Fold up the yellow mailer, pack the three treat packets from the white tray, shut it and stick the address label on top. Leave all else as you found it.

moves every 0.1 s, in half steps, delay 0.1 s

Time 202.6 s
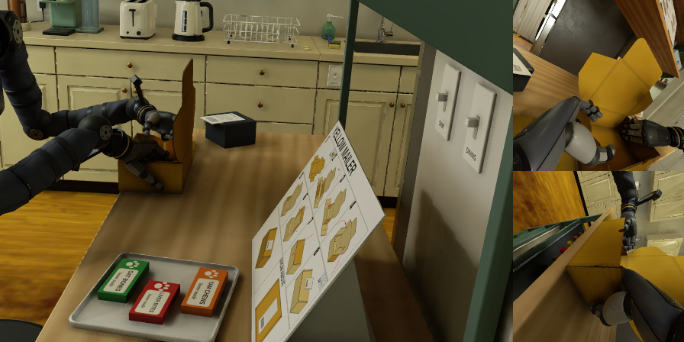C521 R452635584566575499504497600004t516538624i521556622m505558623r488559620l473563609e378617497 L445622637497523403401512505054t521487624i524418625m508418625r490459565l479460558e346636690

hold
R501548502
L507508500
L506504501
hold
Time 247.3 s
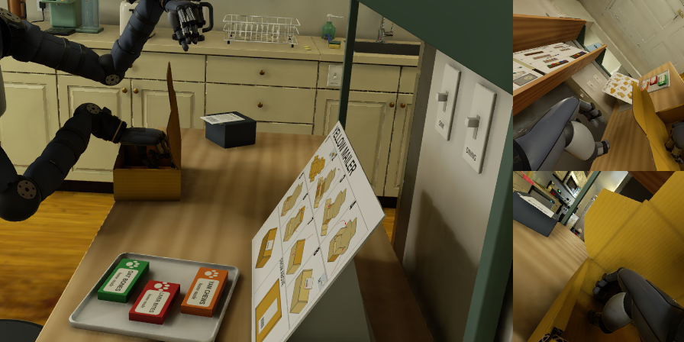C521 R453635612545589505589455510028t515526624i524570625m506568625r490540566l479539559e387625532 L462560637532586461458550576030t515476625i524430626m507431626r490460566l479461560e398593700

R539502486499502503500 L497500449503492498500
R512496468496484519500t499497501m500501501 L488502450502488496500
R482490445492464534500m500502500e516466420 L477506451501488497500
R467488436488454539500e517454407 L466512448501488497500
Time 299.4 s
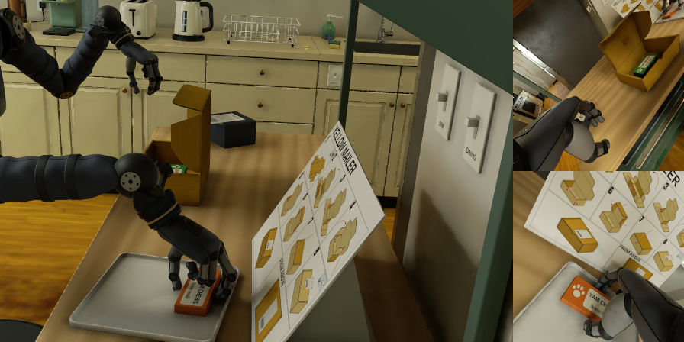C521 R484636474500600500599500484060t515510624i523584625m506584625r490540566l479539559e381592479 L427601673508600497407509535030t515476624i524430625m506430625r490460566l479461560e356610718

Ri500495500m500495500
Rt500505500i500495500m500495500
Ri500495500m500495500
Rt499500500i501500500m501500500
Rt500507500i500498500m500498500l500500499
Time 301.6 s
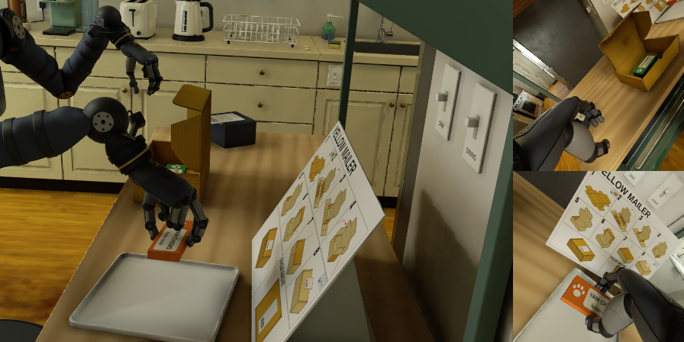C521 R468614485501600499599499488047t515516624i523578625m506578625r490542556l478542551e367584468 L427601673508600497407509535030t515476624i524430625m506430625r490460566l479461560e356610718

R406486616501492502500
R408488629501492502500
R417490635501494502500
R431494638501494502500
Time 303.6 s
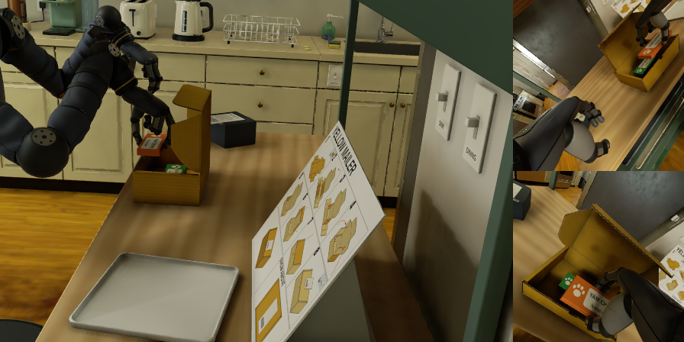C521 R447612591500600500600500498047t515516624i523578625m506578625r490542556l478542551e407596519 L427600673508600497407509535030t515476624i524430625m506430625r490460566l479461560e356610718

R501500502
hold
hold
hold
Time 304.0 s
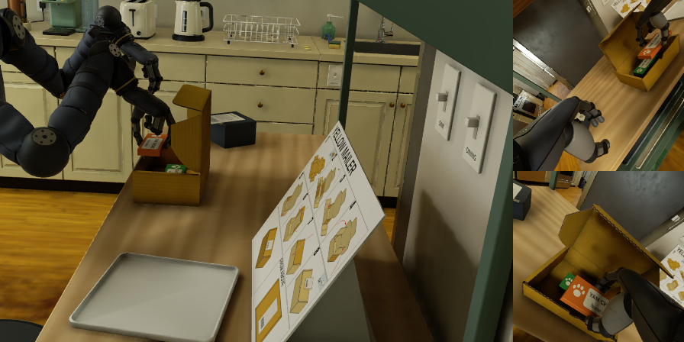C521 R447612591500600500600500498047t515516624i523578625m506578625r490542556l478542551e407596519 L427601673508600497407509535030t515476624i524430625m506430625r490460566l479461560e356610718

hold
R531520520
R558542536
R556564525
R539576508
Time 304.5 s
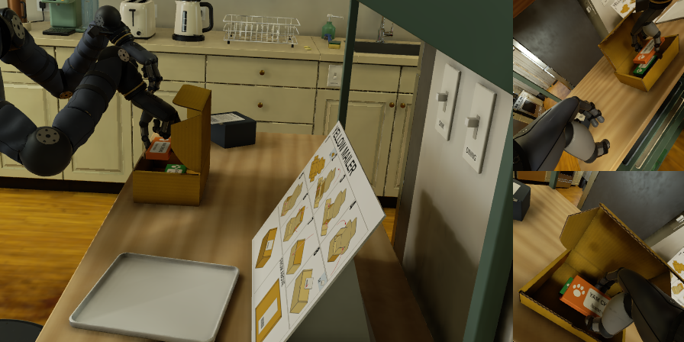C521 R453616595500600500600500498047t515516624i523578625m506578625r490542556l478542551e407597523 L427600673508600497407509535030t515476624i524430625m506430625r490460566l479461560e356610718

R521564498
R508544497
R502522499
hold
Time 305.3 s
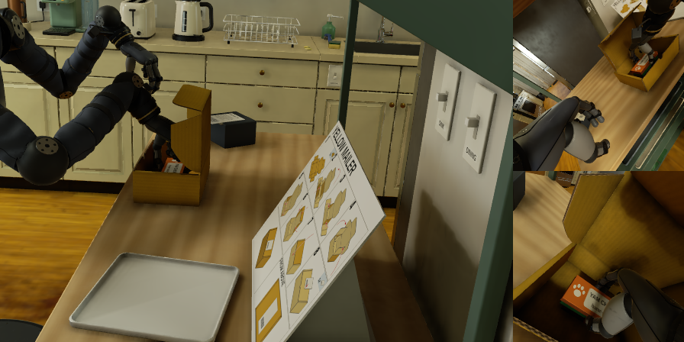C521 R459629596500600500600500498047t515516624i523577625m506577625r490542556l478542551e405602523 L427600673508600497407509535030t515476624i524430625m506430625r490460566l479461560e356610718

hold
hold
hold
R500500500
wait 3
Rt501514498i500494499m499494499 Lt500501500i500499500
Rt500505500i500498500m500498500 Lt500496500i499501500m500502500r500500499l500500499
Rt500499500i500501500m500501500 Lt500499500i500501500m500501500r500499500
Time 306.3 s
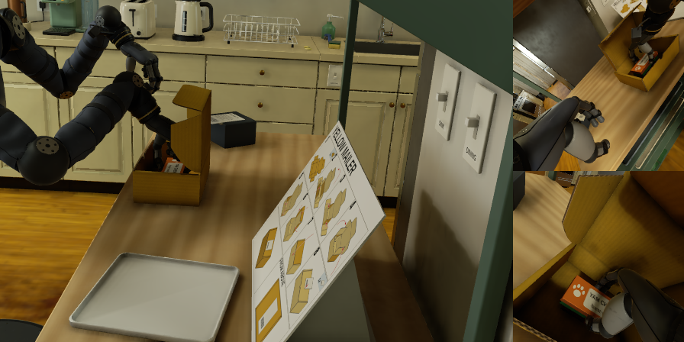C521 R459629596500600500600500498047t515516624i523578625m506578625r490542556l478542551e405602523 L427601673508600497407509535031t515476624i524430625m506430625r490460566l479461560e356610718

Rt500498500i500502500m500502500 Lt500495499i500502500m500502500r500500499
Rt500497500i500503500m500503500 Lt500502500i500501500m500499500r500500501
Rt500496500i500504500m500504500 Ll500500501
Rt500496500i500504500m500504500r500500503l500499501
Rt500498500r500499504l501498506
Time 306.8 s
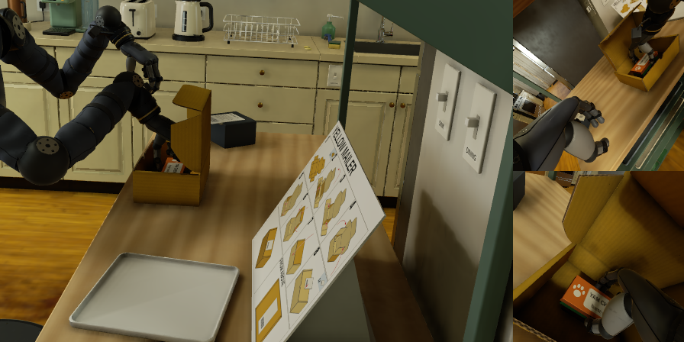C521 R459629596500600500600500498056t515511624i523582626m506582625r490542556l478542551e405602523 L427601673508600497407509535028t515475624i524432625m506431625r490460567l479461560e356610718

Rr500498507l500499504 Lr500500499
Rr500500504l500499503
Rr500500504l500500502
Rr500500502
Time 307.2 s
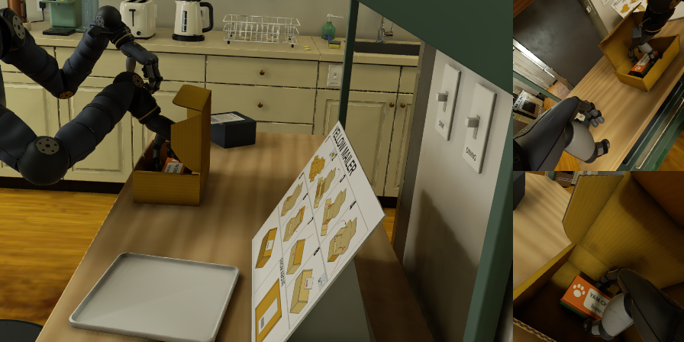C521 R459629596500600500600500498059t515510624i524583625m506584625r490541562l478540556e405602523 L427601673508600497407509535029t515475624i524432625m506431625r490460566l479461560e356610718

R500496500r500500502
R497480499r500500502l500500502
R490460499
R474438501r500499501
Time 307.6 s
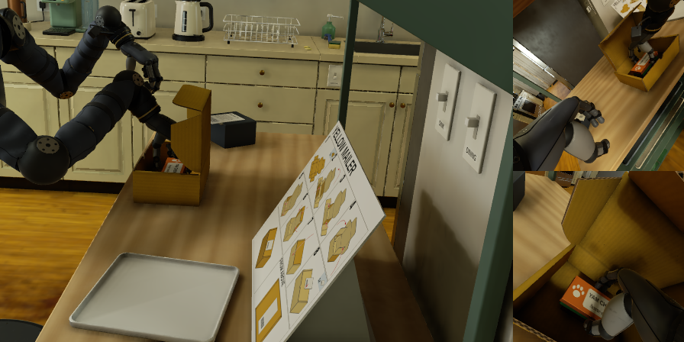C521 R458626596500600500600500498059t515510624i524584625m506584625r490541565l478540558e406600523 L427601673508600497407509535029t515475624i524432625m506431625r490460566l479461560e356610718

R457424497r500499501 L504498495500502500500
R442434471499492498500l501499501 L525494473501504504500
R437456439499484496500 L551490451501508509500
R454470410501478497500e468490401 L564488438502510511500e600476469
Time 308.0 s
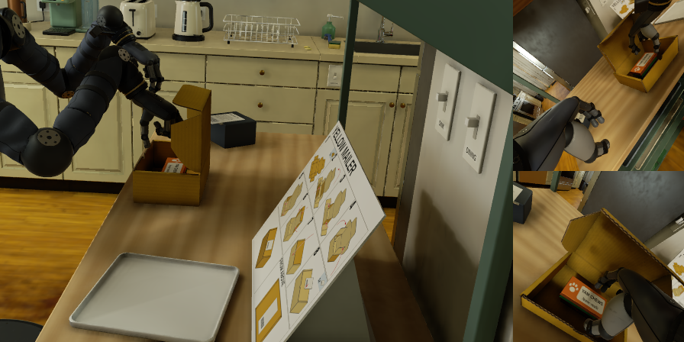C521 R448612592502600500600498502059t515510624i524584625m506584625r490540566l479539560e405598517 L431600670505600497408506538029t515475624i524432625m506431625r490460566l479461560e365607717

R479474396498474501500 L566486434502510511500e598472466
R493472392498472504500 L564486438502508511500e587464468
R502470395500472507500 L562486442501508509500
R516464410501470512500 L561488440501510509500
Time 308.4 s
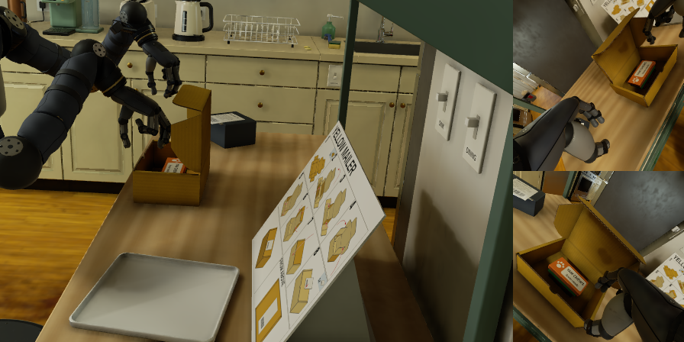C521 R444606570502600500598498521059t515510624i523584625m506584625r490540566l479539560e395593493 L445597656496600499410497544029t515475624i524432625m506431625r490460566l479461560e385600708

R537460422503470515500 L563488439499510510500
R570456436502470518500 L565488439499508510500e566460451
R588456451502470518500 L559490444501508509500e556456458
R558470475502480511500 L537494468501506504500
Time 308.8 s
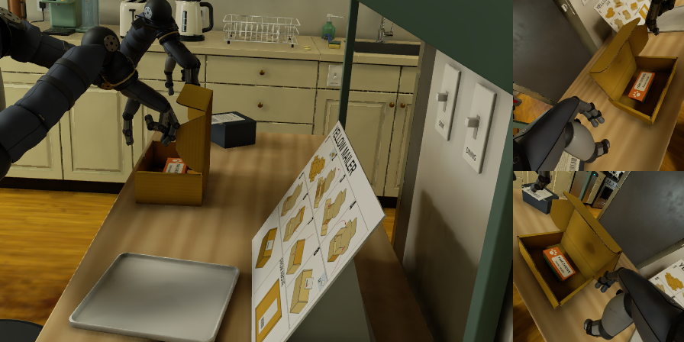C521 R454597554490599501590509543059t515510624i523583626m506584625r490540566l479539560e395585490 L458594643488599500414489551029t515475624i524432625m506431625r490460566l479461560e400593697

R519488492 L512498489
hold
hold
hold
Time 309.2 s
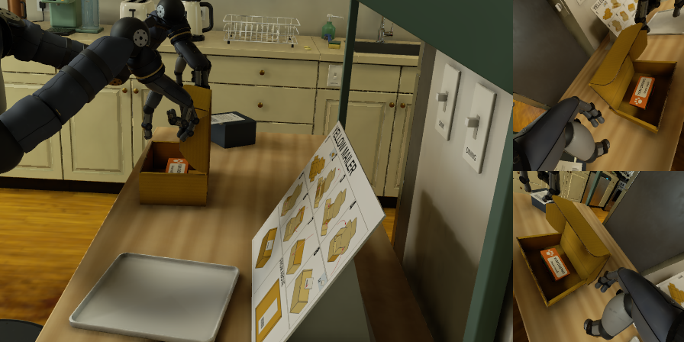C521 R459594552487599501587511549059t515510624i523584625m506584625r490540566l479539560e396584490 L461594640487599500416488552029t515475624i524432625m506431625r490460566l479461560e402592695

hold
R502504499
R502502499 L500500500
hold
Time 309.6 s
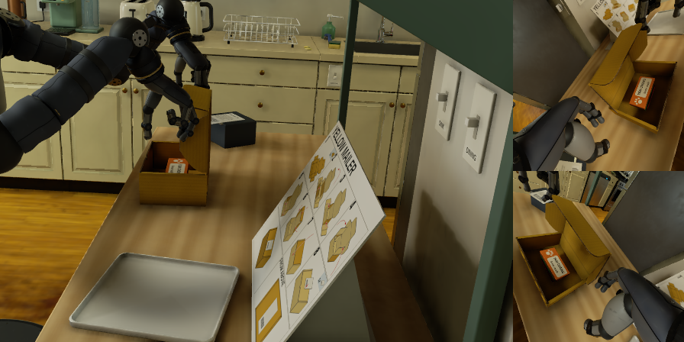C521 R459594552487599501587511548059t515510624i523584625m506584625r490540566l479539560e396584490 L462594640487599500416489552029t515475624i524432625m506431625r490460566l479461560e402592695

hold
R500500500
hold
R509498499t500509500i500492500m500492500 L509498499500496500500
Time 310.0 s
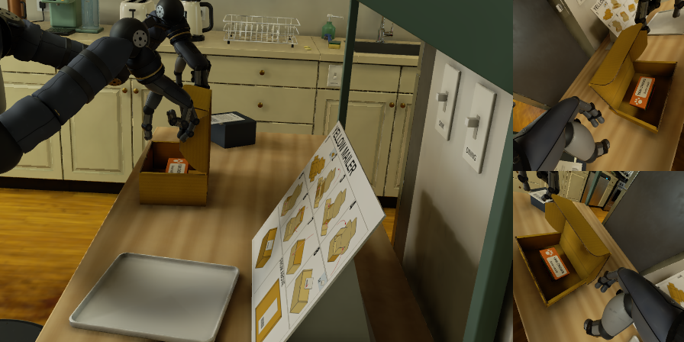C521 R460594552487599500587511548059t515510624i523584625m506584625r490540566l479539560e396584490 L462594640487599500416489552029t515475624i524432625m506431625r490460566l479461560e402592695

R528496498498496501500t500513500i500488500m500488500 L526494495500490500500
R543494500498492501500t500512500i500488500m500488500 L539492493500488500500
R547496502500492500500t500503500i500498500m500498500 L545492492500492500500
R544494502500494500500t501514497i499493499m500493498r500500498l500501498 L545492492500496500500
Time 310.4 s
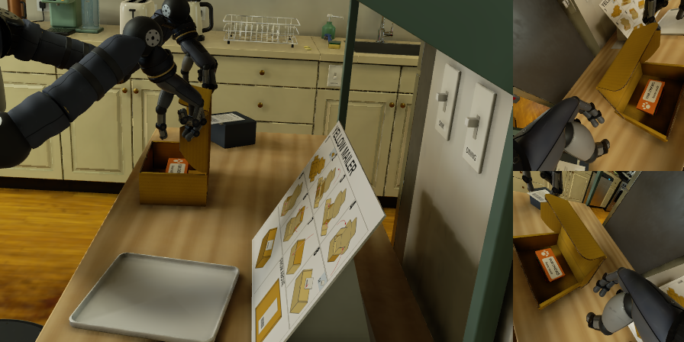C521 R468593552486599499585512552035t515522624i523572626m506572625r490540566l479539560e400582495 L469593638486599499412488546029t515475624i524432625m506431625r490460566l479461560e405589691

R543494503500494500500t500502500i500497500m500497500r500500499l500501500 L543492488
R545492506i500498500m500499500 L538494484
R546494515t501510498i500493499m500494499r500500499l500500499 L527498479
R541494521t500499500i501500500m500499500r500500501l500499500 L515498473
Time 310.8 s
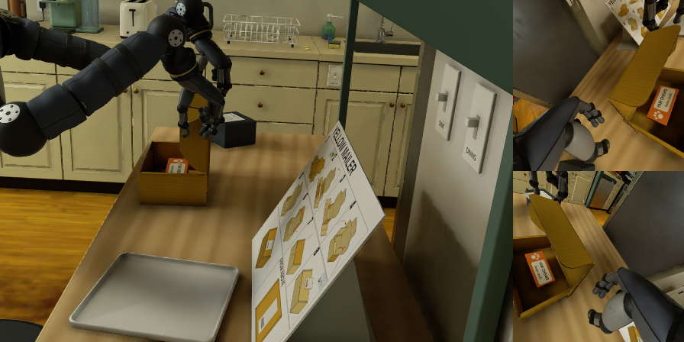C521 R477592553486599499583512554027t515527624i523568625m506569625r490540565l479540559e406578502 L477592635486599499412488546029t515475624i524432625m506431625r490460566l479461560e409586685

R527496525 L508500466
R513496530t499493502m500503501 L505498468
R506500537 L501498483
R502500532
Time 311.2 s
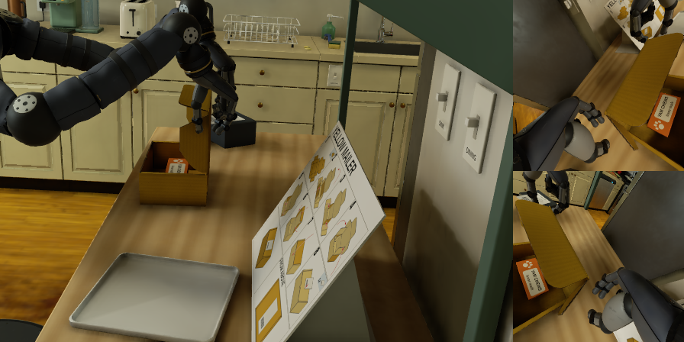C521 R482591560486599499583512554029t515525624i524569625m506569625r490540566l478539559e409576508 L479591629486599499412488546029t515475624i524432625m506431625r490460566l479461560e411585681

R501500519
hold
hold
hold
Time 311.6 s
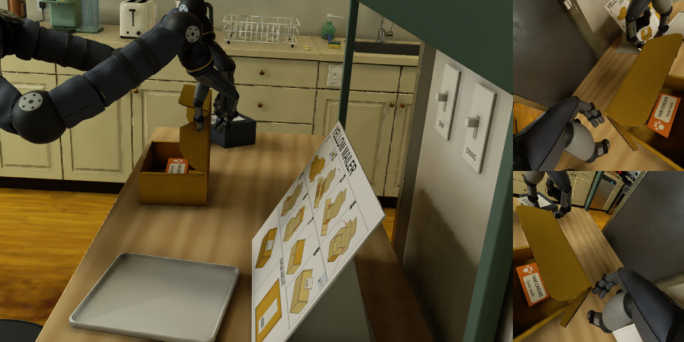C521 R482591562486599499583512554029t515525625i524569625m506569625r490540566l478539559e410576510 L478591629487599499412488546029t515475624i524432625m506431625r490460566l479461560e411585681

L500500500
R498498501
R497496502 L498498501
R497496499
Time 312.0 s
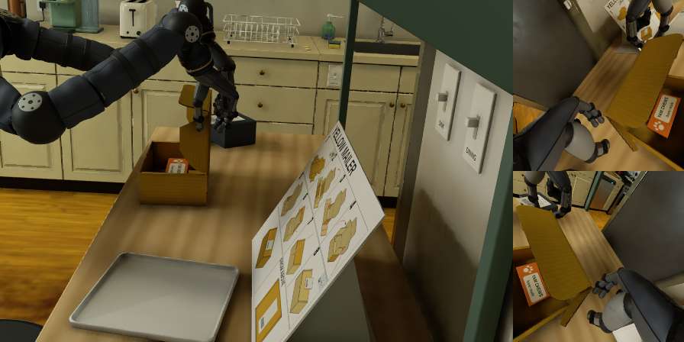C521 R482591562486599499583512554029t515525625i524569625m506569625r490540566l478539559e410576509 L479592629487599499412488546029t515475624i524432625m506431625r490460566l479461560e411585681

hold
hold
hold
R494500521501500497500 L498500482
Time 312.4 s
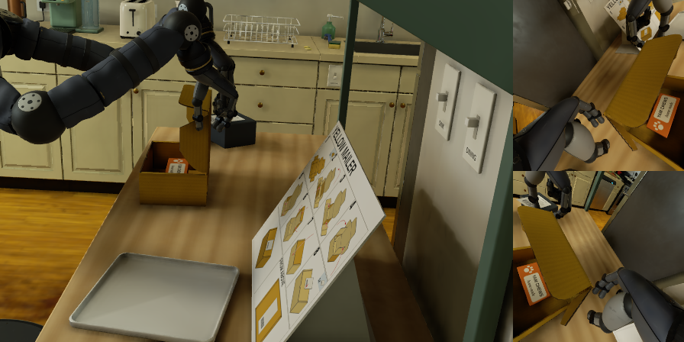C521 R481591562486599499583512554029t515525625i524569625m506569625r490540566l478539559e410576509 L478591629487599499412488546029t515475624i524432625m506431625r490460566l479461560e411585681

R490502538499502496500 L496500462501502497500
R488502539 L494500458
R487502531501500497500 L489500466499500496500
R479504519501500490500 L481502479501500490500
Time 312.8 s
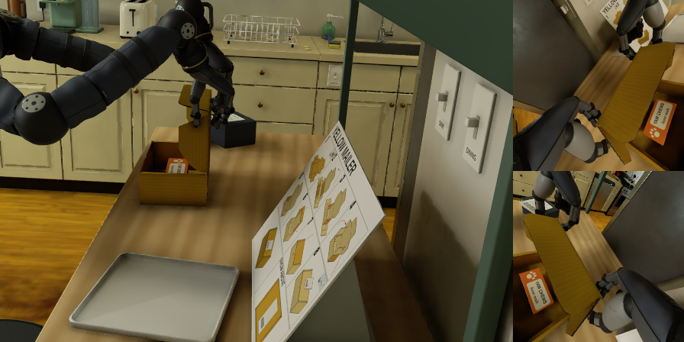C521 R479591569489599499584510553030t514524625i524569625m506569625r490540566l478539559e410577511 L477591622488599500412490546030t515476624i524432625m506431625r490460566l479461560e412585678

R470506508501500480500 L469506487501500483500t500499500
R456512503503500472500t501501499 L457512493501500473500
R448520498501500466500 L449518496501500466500t501498500
R446526498500500461500 L446526498500500461500t502497500m500501500l500500499
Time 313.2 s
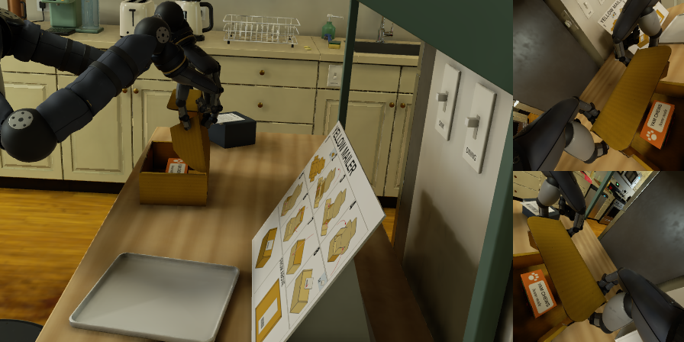C521 R473593571506600500584495553030t514524624i524569625m506569625r490540566l478539559e406583505 L471593620505600500411504546030t514476624i524432625m506431625r490460566l479461560e409591682

R448530498502500460500i499500500e441546441 L448532498501500458500t502492499i500503500m500503500r500500498l500500498
R453536498504500459500t501501500i499499500 L453538498503500457500t502490498i500504499m500504499r500500497l501500497
R458542499503500457500t502501500 L457542497503500457500t501493499r500500497
R463548498501500458500 L462548497503500457500t501497499r500500497l501499497
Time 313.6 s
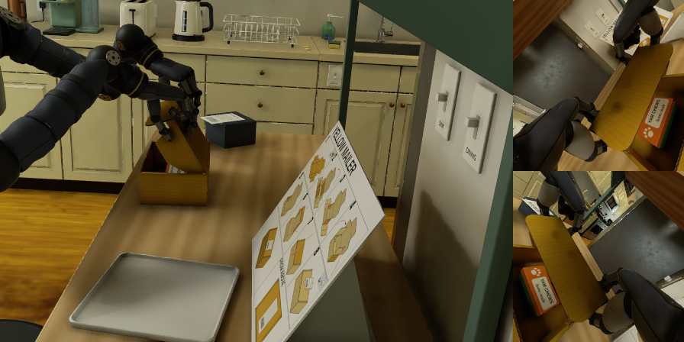C521 R462601570541591502577465553030t515525624i523569626m506569625r490540566l478539559e390597490 L460600619540592502419535546023t514471624i524433625m506434624r490460563l479461557e394606694

R468550500499500460500 L467552498502500460500t501500500i500502500r500500497
R473550499501500466500 L473554499502500467500m500499501l500500498
R482544498501498476500 L481548501502500477500t501501501i500500501r500499499l500500499
R502514492500500493500 L500516507500500493500r500499500
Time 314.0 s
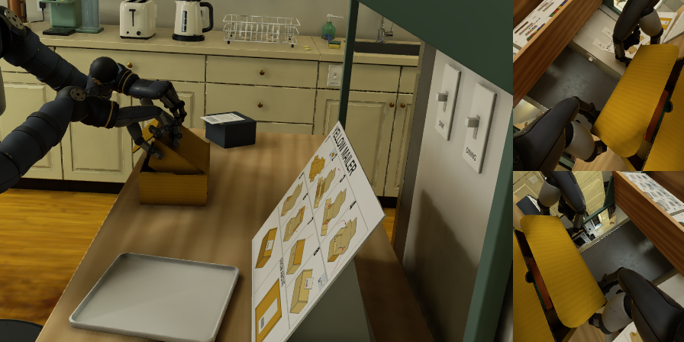C521 R456610570562578503565446553030t516524624i523569626m506569625r490540566l478539559e376608486 L454610619562579502430554547024t514473624i524433625m506434625r490460560l479460555e380616699

R519482482499500510500t500502501 L517484518501500509500t501501500m500499500r500499502l500500501
R530466473498500518500 L527470530501500519500l500500502
R527466465498500523500t499500500 L524468537500500522500r500500502
R522468457499500524500 L520468547499500524500t500502500i500499499m500498500r500501504l500501504e523448530
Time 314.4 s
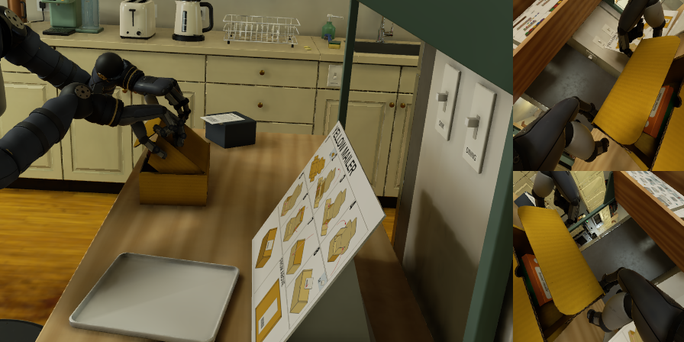C521 R461605565553585502571454553028t516526625i523569625m506569625r490540566l478539559e380600484 L458605625553585502425546547026t515473624i524432626m507433625r490459562l479460556e384609702

R520472451498500523500 L516472552499500524500l500501503
R512482468500500514500 L511482534500500514500i500499500l500500502
L505494511
hold
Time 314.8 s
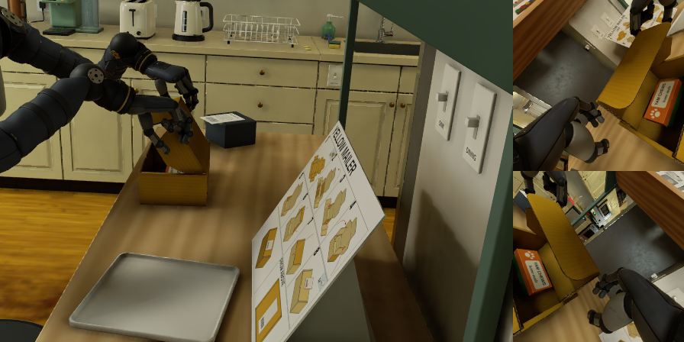C521 R463601558543590502576462553029t515525624i523569625m506569625r490540566l478539559e382594481 L460601632543590502420537547029t515475624i524431625m507431625r491460566l478461559e386603706

R500500500
hold
hold
L499500498
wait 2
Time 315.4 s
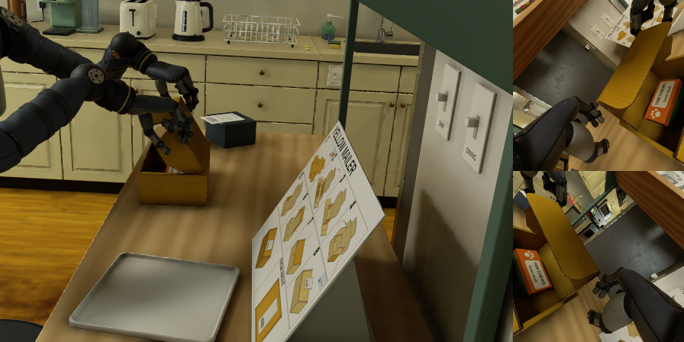C521 R463601558544590502576462553029t515525624i523569625m506569625r490540566l478539559e382594481 L460601632543590502420537547029t515475624i524431625m507431625r491460566l478461559e386603706

hold
Rt500498500i500502500
Rt500491502i500511502m500506501r500499505l501500501
Rt500478502i499521502m500518502r499501524l501498514
Rt500470500i498530499m499530501r497526549l499510538
Rt500472497i498526497m498525501r496555550l493542547
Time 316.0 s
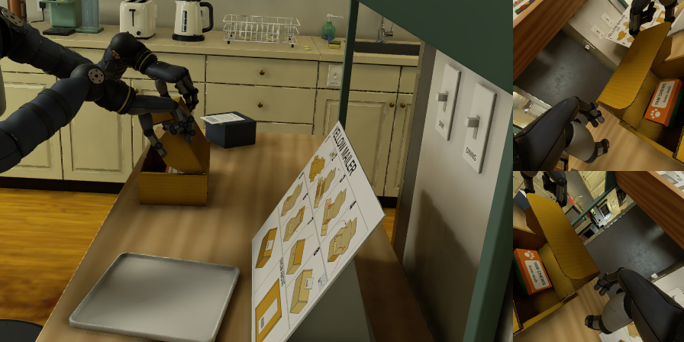C521 R463601558544590502576462553057t515511627i523584628m506580627r490538582l480536568e382594481 L460601632543590502420537547029t515475624i524431625m507431625r491460566l478461559e386603706

Rm498520498r498564529l492562529
Rr500538508l494552507
Rr501517498l499528494
Rr500507499l500511495
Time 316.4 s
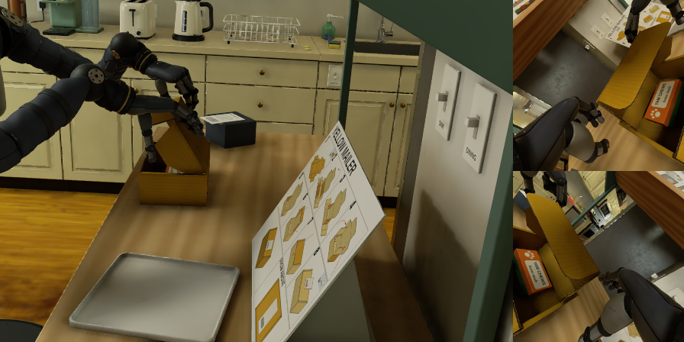C521 R463601558544590502576462553096t515489623i521605624m504605626r487600623l472597606e382594481 L460601632543590502420537547029t515475624i524431625m507431625r491460566l478461559e386603706

R495474503502508513500t500507501i500492501m500492500r500495499l501490504 L505510504495514503500
R485426510503524537500t500511501i500488501m500488500r500490499l501490505 L516528513484540508500
R480404521504532553500t500515501i500487501m500488500l500489504e593428556 L522542522476556511500
R481418529503532555500t500512500i500489500m500488500r500489500l500495501 L523544523475558509500e466500525
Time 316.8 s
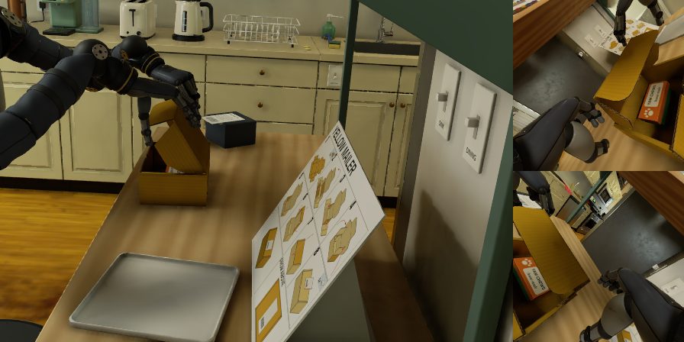C521 R460589560522598500589480541081t515499624i521594626m504595625r487594621l473589609e394585488 L462607633536592484432538562029t515475624i524431625m507431625r491460566l478461559e380600713

R483442536504528545500t500512500i500489500m500488500r500489500l499497500 L521540513476550507500e487532487
R480468549502516525500t500504500i500499500m500499500r500494500l499502499 L514542488482534505500e498546468
R480486567t501516500i500493500m500496500r500495500l499501498 L507546474491518501500
R481494587t500501500i500500499m500499500l499502498 L501544476497508499500
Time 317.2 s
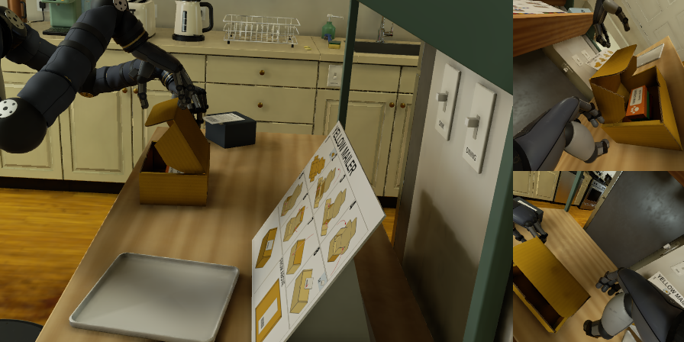C521 R455581571501600500596499528062t515510625i521586626m504588626r487585621l473584611e406576501 L465616631526589463449545573029t515475624i524431625m507431625r491460566l478461559e379607709

R486498598t501513499i500492499m500494499 L500542486
R492504592t499496500i500499500m500497500 L501538494
R496512577 L501530497
R498522566 L499524498
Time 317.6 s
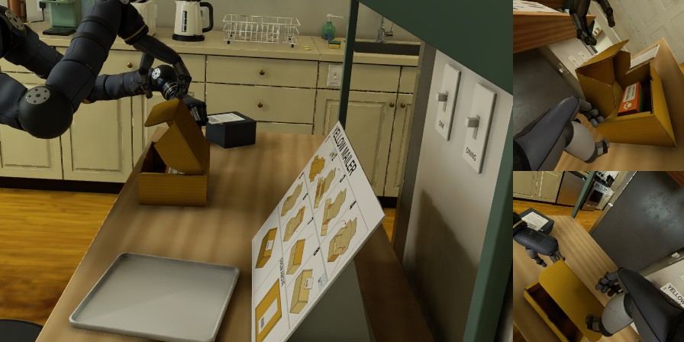C521 R452581591501600499596499528053t515514625i521582625m504583625r488583622l472585609e412575516 L465622629527588461450547573030t515475624i524429625m507431625r491460566l478461559e377610707

R507532553501500502500t500497500
R519540528 L502522496
R524544508 Li500503500
R525542498 Li500504500
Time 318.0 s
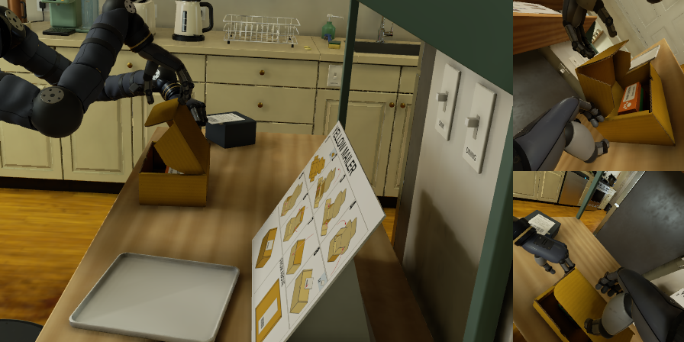C521 R454589598500600499596500528056t515511625i521582626m504582626r488583622l472585609e413579522 L465622629527588461450548572030t515475624i524429625m507431625r491460566l478461559e377610707

R525540498
R526536499 Li500505500
R522534500501500497500
R513536498503500491500t500502500 Li499506500
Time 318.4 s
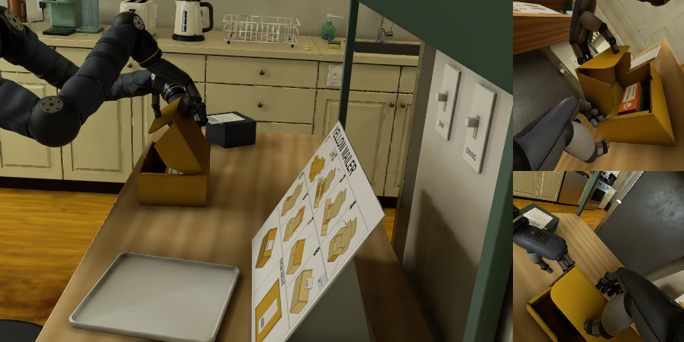C521 R459597598501600500596499528058t515510625i521582626m504582626r488583622l472585609e412583521 L465622629527588461450548572030t515475624i524429626m507431625r491460566l478461559e377611707

R505536497506500484500
R498538497508500476500t500503500e479532466 Li499507499
R491540497509500470500
R483540497508500468500 Li500507499
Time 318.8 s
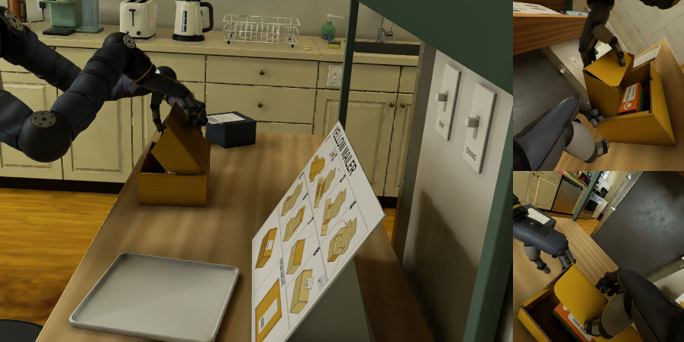C521 R459603598515599504595484528058t515510625i521582626m504582626r488583622l472585609e409588517 L465622629527588461450548572030t515475624i524429626m507431625r491460566l478461559e377611707

R482532498508500473500t500503500 Li500507499
R490518499 Li500507499
R500508500
Li499508498
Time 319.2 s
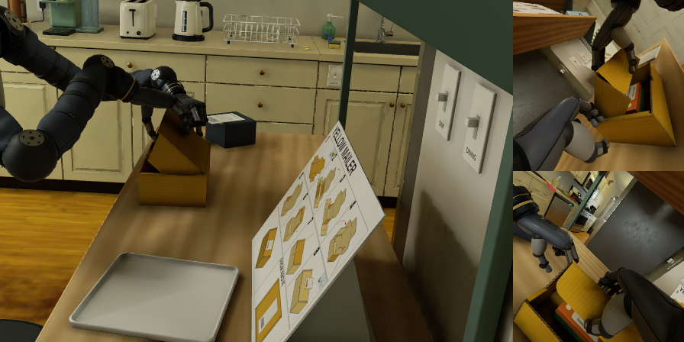C521 R456608598530595509591469527057t515511625i521583626m504582626r488583622l472585609e404595511 L465622629527588461450548572030t515475624i524430626m507431625r491460566l478461559e377611707

hold
R502508499502500496500
R498520494504500485500 Li499509499
R493528493506500477500i500498500
R493530493506500477500
